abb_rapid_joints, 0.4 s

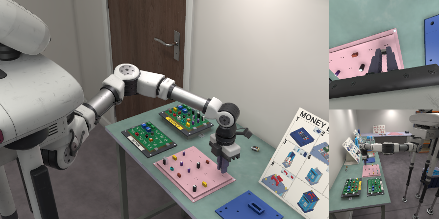R joints -22 100 101 93 81 79 -56, 745 -217 48, 0 0 -100, -22 -98 0, 12. Torso joints 601. Base. Camera -142 -839 953, 59 61 -53, 72 -69 1
MoveAbsJ [-22.1,99.7,100.9,92.6,80.7,78.5,-56.0], vmax, fine, tool0;
g_MoveTo 12.0;
Set_torso [601.2];
Set_base [0.0,0.0,0.0];

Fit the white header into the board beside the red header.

MoveAbsJ [-35.9,100.3,97.6,102.4,81.3,80.7,-10.0], vmax, fine, tool0;
g_MoveTo 0.0;
Set_base [-0.1,0.0,0.0];
